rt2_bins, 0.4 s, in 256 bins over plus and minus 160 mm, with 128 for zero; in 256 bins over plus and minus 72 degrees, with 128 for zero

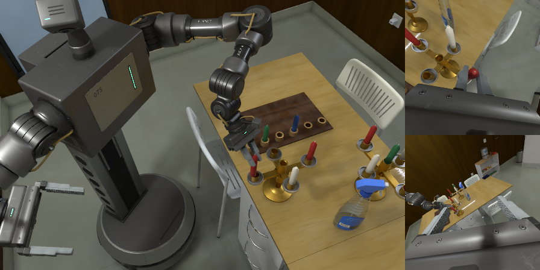R 391 -397 579, 80 52 -30, 49 -86 -16, 110. L 574 100 275, 61 -19 -77, -30 -95 -1, 19. Camera 792 -488 1195, -36 51 -78, 86 51 -6

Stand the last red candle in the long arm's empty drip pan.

0 128 128 128 128 128 128 0 131 137 120 128 128 128 255
